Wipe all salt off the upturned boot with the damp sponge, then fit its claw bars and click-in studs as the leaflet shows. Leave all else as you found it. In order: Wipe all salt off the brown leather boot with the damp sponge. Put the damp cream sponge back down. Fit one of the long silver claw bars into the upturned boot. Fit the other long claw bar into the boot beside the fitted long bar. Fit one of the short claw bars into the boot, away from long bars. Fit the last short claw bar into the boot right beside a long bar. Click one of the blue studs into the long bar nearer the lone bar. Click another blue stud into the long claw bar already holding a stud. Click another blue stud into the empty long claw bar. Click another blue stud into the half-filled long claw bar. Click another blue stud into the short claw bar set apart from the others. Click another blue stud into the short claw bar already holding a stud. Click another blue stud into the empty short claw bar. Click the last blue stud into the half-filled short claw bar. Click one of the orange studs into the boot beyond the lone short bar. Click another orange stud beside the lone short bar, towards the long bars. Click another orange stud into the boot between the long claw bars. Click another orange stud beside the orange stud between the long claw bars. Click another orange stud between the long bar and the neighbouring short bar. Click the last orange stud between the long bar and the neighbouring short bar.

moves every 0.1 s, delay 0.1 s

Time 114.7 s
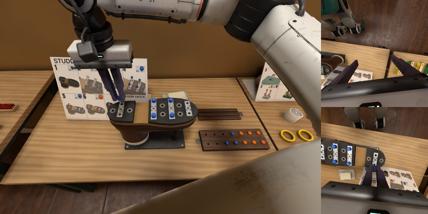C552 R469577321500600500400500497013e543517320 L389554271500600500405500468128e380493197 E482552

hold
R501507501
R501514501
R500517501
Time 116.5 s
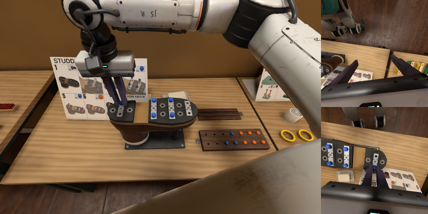C552 R469584322500600500400500497013e544520320 L389554271500600500405500468128e380493197 E482552

hold
hold
hold
hold
R503490499
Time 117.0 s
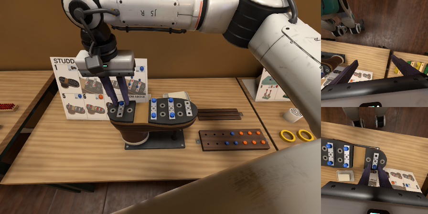C552 R469584322500600500400500497026e544520320 L389554271500600500405500468128e380493197 E482552

R508480498
R521482497
R536490496
R547493495
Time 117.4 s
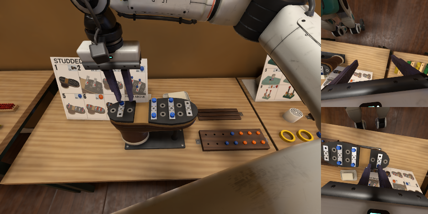C552 R476577321500600501400500497026e549517321 L389554271500600500405500468128e380493197 E482552

R552494494
R554494493
R554494493e552498492
R554494493e552498488
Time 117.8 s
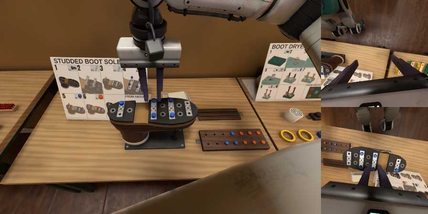C552 R498574318499600501400499497026e571517321 L389554271500600500405500468128e380493197 E482552

R555494493
R555498493
R555504493
R553511494
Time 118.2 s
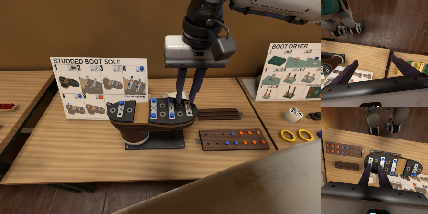C552 R523573315499600501400499497026e594518314 L389554271500600500405500468128e380493197 E482552

R551519494
R547527494
R543533494
R538538495
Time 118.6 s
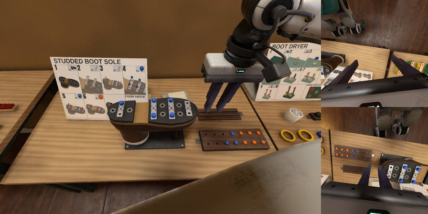C552 R545582313499600500400499497026e616525300 L389554271500600500405500468128e380493197 E482552

R536541496
R535542496
R534542496
R533543496
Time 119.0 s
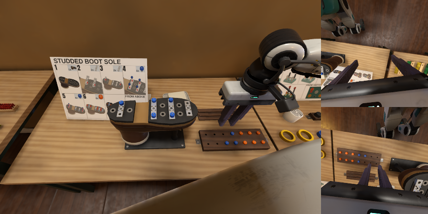C552 R561601311500600500400500497026e629531283 L389554271500600500405500468128e380493197 E482552

R530544497
R524547498
R517549498
R509546499
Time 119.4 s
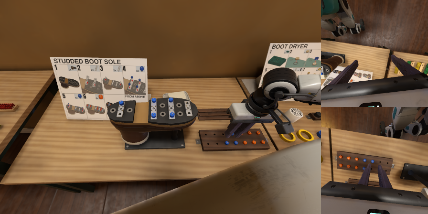C552 R573622310500600500400500497026e634532272 L389554271500600500405500468128e380493197 E482552

R503539500
R501526500
R500514500
R500506500500500500500
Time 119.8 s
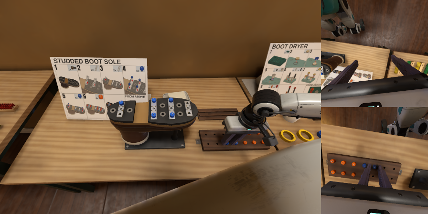C552 R574636310500600500400500497026e633535276 L389554271500600500405500468128e380493197 E482552

hold
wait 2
R500499500500500500474
hold
hold
